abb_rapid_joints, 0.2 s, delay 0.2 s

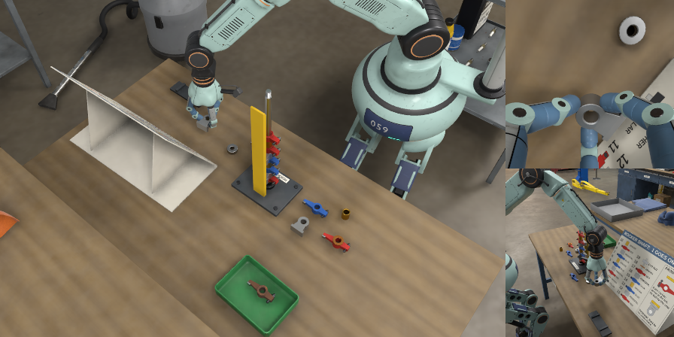R joints 52 41 90 12 43 -55, 316 -440 77, 1 -1 -100, 100 -9 1, 25, tips 0 -19 146, 18 10 147, -19 10 147. Torso joints 205. Base. Camera 1076 217 1171, -49 -33 -80, -53 85 -2
MoveAbsJ [51.7,40.6,90.3,12.0,42.7,-54.6], vmax, fine, tool0;
g_MoveTo 24.9;
Set_thumb [0.0,-19.1,145.8];
Set_index [18.1,9.6,146.6];
Set_middle [-19.1,10.2,146.5];
Set_torso [205.0];
Set_base [0.0,0.0,0.0];

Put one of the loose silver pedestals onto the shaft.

MoveAbsJ [51.3,38.3,91.3,11.6,44.1,-53.7], vmax, fine, tool0;
g_MoveTo 10.4;
Set_thumb [0.0,-13.9,143.8];
Set_index [6.2,5.6,141.7];
Set_middle [-7.6,5.8,141.6];
Set_base [-0.2,0.1,0.0];
